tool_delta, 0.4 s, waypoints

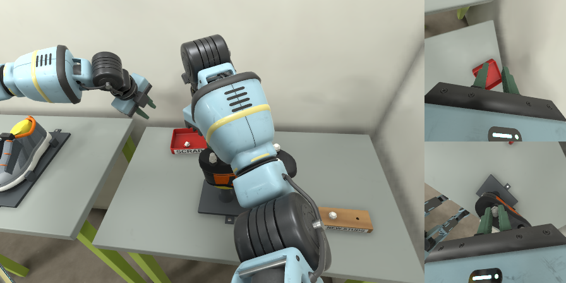R -31 422 407, 0 100 0, 68 0 73, 15. L -246 485 621, 16 91 39, 54 -41 73, 30. Base. Camera 638, -6 72 69, 100 9 0

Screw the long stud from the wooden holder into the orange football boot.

R501501500500500500510 L500500500 B500500500
